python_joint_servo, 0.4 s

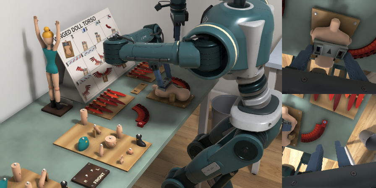R joints 89 54 -76 130 98 -100 44, 334 -188 198, 0 0 -100, 53 -85 0, 27. L joints 84 14 -97 104 -79 85 -92, 301 -10 78, -33 2 -94, -1 -100 -2, 70. Torso joints 315. Base. Camera -338 1396 909, 41 -76 -50, -88 -47 1
right.servo_j([1.550, 0.947, -1.332, 2.272, 1.709, -1.753, 0.773])
right.gripper.move(0.027)
left.servo_j([1.461, 0.239, -1.695, 1.808, -1.375, 1.477, -1.603])
left.gripper.move(0.070)
torso.move(0.315)
base.move(0.000, 0.000, 0.000)

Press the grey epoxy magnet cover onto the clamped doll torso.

right.servo_j([1.551, 0.945, -1.331, 2.271, 1.710, -1.754, 0.774])
left.servo_j([1.448, 0.262, -1.694, 1.831, -1.389, 1.454, -1.611])
left.gripper.move(0.060)
